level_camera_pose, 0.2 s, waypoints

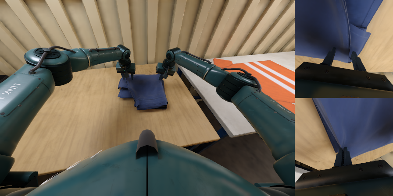R 92 419 562, -20 93 31, -98 -21 -2, 3. L -135 416 565, -5 95 29, -100 -6 2, 49. Base. Head 0 48. Camera 1288, 0 74 67, 100 0 0
R523605391480593531402479498003 L466604391495595529400494502049 B500500500 E500500

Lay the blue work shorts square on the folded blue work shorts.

R523605391480593531402479498000 L465604391495596529400494502046
